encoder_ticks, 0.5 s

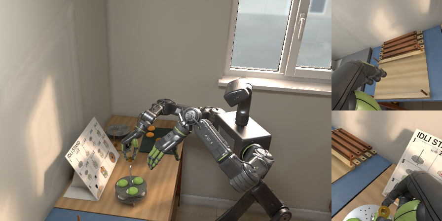R joints 90 43 -75 102 66 -70 78, 569 -112 240, 7 42 -90, 99 -16 0, 6, tips 15 33 124, 16 62 125, 7 44 66, -10 41 59, -22 40 54. L joints 115 41 -69 91 81 -103 47, 502 203 423, 0 0 -100, -100 0 0, 96, tips 15 12 123, 21 -106 124, 4 -106 125, -13 -107 122, -28 -104 102. Torso joints 396. Base. Camera 869 1217 1194, -30 -84 -45, -94 33 3
3071,2541,1190,3206,2795,1256,2937,6,15,33,124,16,62,125,7,44,66,-10,41,59,-22,40,54,3353,2519,1261,3088,2968,879,2587,96,15,12,123,21,-106,124,4,-106,125,-13,-107,122,-28,-104,102,396,0,0,2048

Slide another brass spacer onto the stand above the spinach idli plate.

3069,2544,1190,3207,2794,1258,2937,0,17,40,123,16,57,124,7,44,67,-11,41,59,-21,40,54,3353,2519,1261,3088,2968,880,2587,96,15,12,123,21,-106,124,4,-106,125,-13,-107,122,-28,-104,102,396,0,0,2048
